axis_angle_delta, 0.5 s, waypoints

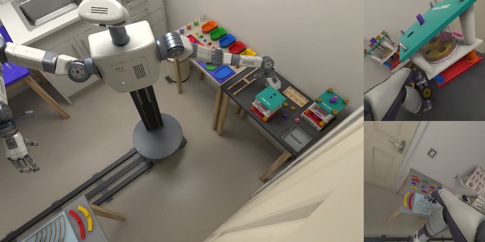R 390 -487 405, 0 0 -100, 100 0 0, 96, tips 15 -12 123, 21 106 124, 4 106 125, -13 107 122, -28 104 102. L 234 796 24, 0 0 -100, -94 -34 0, 33, tips 15 -23 125, 24 -71 126, 6 -71 126, -10 -40 66, -22 -39 60. Base. Camera 891 60 1276, -46 9 -88, 30 95 -6

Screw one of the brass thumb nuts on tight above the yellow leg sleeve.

right position: 0.0 0.0 0.0
left position: 0.1 0.0 -0.6; rotation: -0.27 0.32 -0.91 0.2; gripper: 0.6; thumb: 0.0 -0.7 0.0; index: 0.0 1.1 0.0; middle: 0.0 1.0 0.0; ring: 0.0 0.0 -0.1; little: 0.0 0.0 0.0
base: 0.0 0.0 0.0
